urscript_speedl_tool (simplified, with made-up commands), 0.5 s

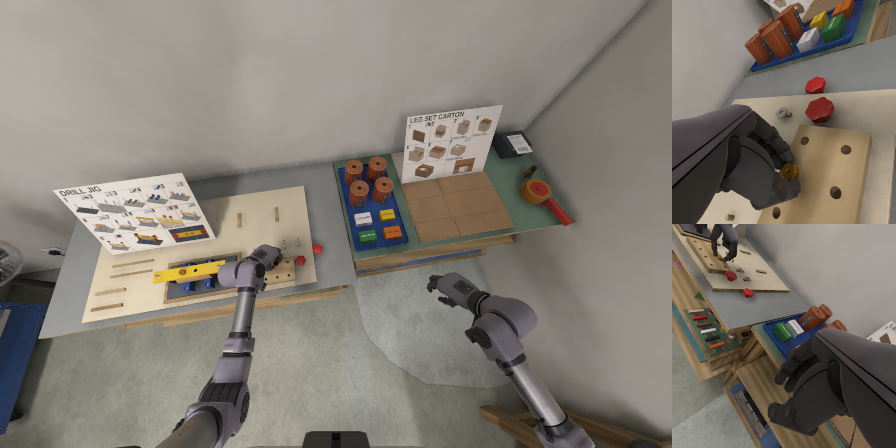R 320 740 90, 0 100 0, -57 0 82, 22, tips 15 29 124, 22 66 126, 5 65 125, -11 40 66, -27 38 60. L -240 877 225, 0 100 0, -50 0 -86, 19, tips 15 -29 125, 22 -63 126, 5 -64 125, -11 -40 66, -27 -38 59. Base. Head 0 66. Camera 928, 0 91 41, 100 0 0

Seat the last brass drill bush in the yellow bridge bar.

right: speedl(in_tool([0.000, 0.000, 0.000, 0.00, 0.00, 0.00]), a=5)
right: rq_move(198)
right: set_thumb([0.000, 0.000, 0.000])
right: set_index([0.000, 0.000, 0.000])
right: set_middle([0.000, 0.000, 0.000])
right: set_ring([0.000, 0.000, 0.000])
right: set_little([0.000, 0.000, 0.000])
left: speedl(in_tool([0.000, 0.000, 0.000, 0.00, 0.00, 0.00]), a=5)
left: rq_move(255)
left: set_thumb([0.001, -0.020, -0.006])
left: set_index([-0.001, 0.013, -0.004])
left: set_middle([0.000, 0.011, -0.003])
left: set_ring([0.000, 0.000, -0.002])
left: set_little([0.000, 0.000, 0.000])
set_base([0.000, 0.000, 0.000])
set_head([0.00, 0.00])
